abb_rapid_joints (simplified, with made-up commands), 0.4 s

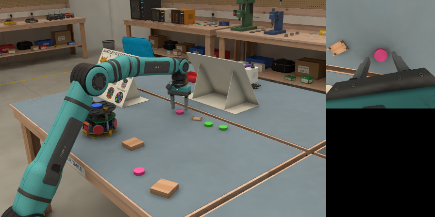R joints -14 33 68 0 79 -16, 943 222 33, 0 0 -100, -50 87 0, 62. Base. Camera -100 -1189 670, 52 78 -34, 82 -57 -4
MoveAbsJ [-14.1,32.6,67.8,0.1,79.5,-16.0], v10, fine, tool0;
g_MoveTo 62.3;
Set_base [0.0,0.0,0.0];

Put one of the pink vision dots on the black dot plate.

MoveAbsJ [-14.1,32.7,69.0,0.1,78.0,-16.0], v40, fine, tool0;
